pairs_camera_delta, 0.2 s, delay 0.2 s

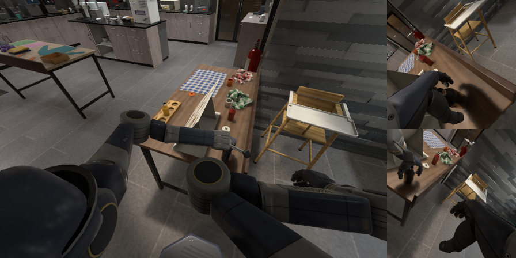R 349 210 465, 0 70 72, 34 -67 65, 75, tips 15 2 125, 21 91 125, 4 92 125, -12 93 122, -28 93 108. L 175 123 720, 0 69 72, -57 59 -57, 75, tips 15 -2 125, 24 -92 126, 6 -91 125, -10 -41 66, -22 -39 59. Base. Head 20 46. Camera 1465, 0 -69 -72

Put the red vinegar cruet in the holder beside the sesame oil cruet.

R: rotation rx=+0.0 ry=+0.1 rz=-0.1 thumb thumb_x=+0 thumb_y=-1 thumb_z=-1 index index_x=+0 index_y=+0 index_z=+0 middle middle_x=+0 middle_y=+0 middle_z=+0 ring ring_x=+0 ring_y=+1 ring_z=+0 little little_x=+0 little_y=+1 little_z=+0 | L: position x=+0 y=+0 z=+0 grip=-12 thumb thumb_x=+0 thumb_y=-6 thumb_z=+0 index index_x=+0 index_y=+6 index_z=+0 middle middle_x=+0 middle_y=+7 middle_z=+0 ring ring_x=+0 ring_y=+0 ring_z=+0 little little_x=+1 little_y=+0 little_z=-1 | base forward=+0 left=+0 turn_left=+0.0
